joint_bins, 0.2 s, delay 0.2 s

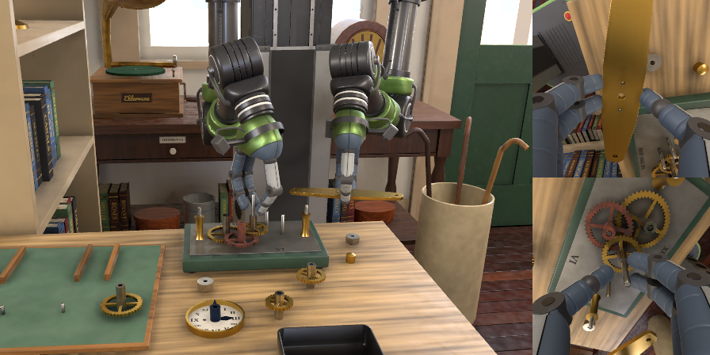R joints 12 -6 132 18 -94 155, 424 -264 94, -6 -2 -100, -94 -33 7, 13, tips 0 -16 146, 12 15 146, -12 14 146. L joints -46 5 119 -12 -87 -165, 398 -79 88, -2 2 -100, 88 -47 -3, 32, tips 0 25 146, 12 -24 146, -12 -24 146. Torso joints 642. Base. Camera 1266 -558 441, -89 33 -32, 34 94 2

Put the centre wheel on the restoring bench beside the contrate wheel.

128 126 125 128 133 126 27 128 128 128 128 128 128 128 128 128 128 128 128 128 128 128 35 128 128 128 128 128 128 128 128 128 128 128 128 128
